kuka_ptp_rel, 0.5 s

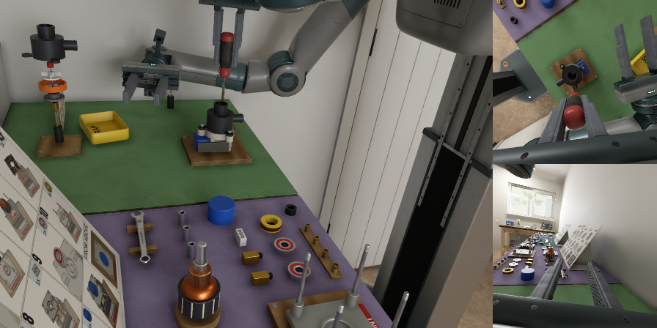R joints 22 13 7 74 99 -86 97, 654 -156 153, 26 97 0, 97 -26 0, 50. L joints 78 -13 -85 87 78 -97 165, 460 -224 213, 0 0 -100, 92 -39 0, 29. Torso joints 869. Base. Camera 734 712 484, -31 -82 -48, -95 30 10

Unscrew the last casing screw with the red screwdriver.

R: PTP_REL {A1 -0.14, A2 -0.03, A3 0.00, A4 0.21, A5 -0.02, A6 0.04, A7 0.00}
L: PTP_REL {A1 4.73, A2 0.31, A3 -3.79, A4 0.61, A5 4.99, A6 4.49, A7 -40.49}
L: GRIP(1.5)
SET_torso({t1 0.9})
